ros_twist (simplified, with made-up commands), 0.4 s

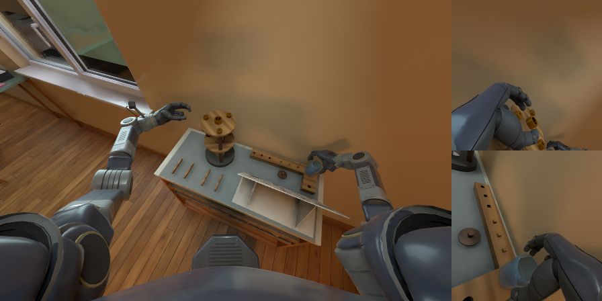R 498 -494 130, 0 0 -100, 96 29 0, 71, tips 15 4 125, 24 90 125, 6 89 125, -10 41 66, -22 39 60. L 639 169 379, -21 -98 0, -98 21 0, 44, tips 14 -17 124, 24 -76 125, 6 -76 126, -10 -41 66, -21 -39 59. Base. Head -1 55. Camera 107 -2 841, 57 -1 -82, -2 -100 0

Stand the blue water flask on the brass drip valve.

right_twist: {linear: {x: -0.002, y: -0.001, z: 0.000}, angular: {x: 0.00, y: 0.00, z: 0.00}}
right_gripper: {position: 0.062}
right_thumb: {thumb_x: 0.000, thumb_y: 0.011, thumb_z: 0.000}
right_index: {index_x: 0.000, index_y: -0.013, index_z: 0.000}
right_middle: {middle_x: 0.003, middle_y: -0.013, middle_z: 0.000}
right_ring: {ring_x: 0.000, ring_y: 0.000, ring_z: 0.000}
right_little: {little_x: 0.000, little_y: 0.000, little_z: 0.000}
left_twist: {linear: {x: 0.000, y: 0.000, z: 0.000}, angular: {x: 0.00, y: 0.00, z: 0.00}}
left_gripper: {position: 0.044}
left_thumb: {thumb_x: 0.000, thumb_y: 0.000, thumb_z: 0.000}
left_index: {index_x: 0.000, index_y: 0.000, index_z: 0.000}
left_middle: {middle_x: 0.000, middle_y: 0.000, middle_z: 0.000}
left_ring: {ring_x: 0.000, ring_y: 0.000, ring_z: 0.000}
left_little: {little_x: 0.000, little_y: 0.000, little_z: 0.000}
cmd_vel: {linear: {x: 0.000, y: 0.000}, angular: {z: 0.000}}
head: {pan: 0.00, tilt: 0.00}
